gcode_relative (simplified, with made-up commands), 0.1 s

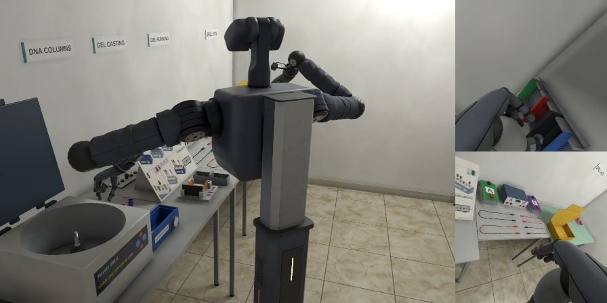R 480 -376 392, 0 0 -100, 100 0 0, 96, tips 15 -12 123, 21 106 124, 4 106 125, -13 107 122, -28 104 102. L 455 438 89, -14 21 -97, -59 -80 -9, 12, tips 15 -28 124, 15 -66 126, 7 -43 74, -10 -40 66, -22 -39 59. Base. Camera -952 634 750, 84 -44 -33, -46 -89 0

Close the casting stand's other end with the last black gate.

T2 G91 G1 X-0.3 Y7.1 Z-4.4 A-0.2 B-0.2 C1.8 S12.0
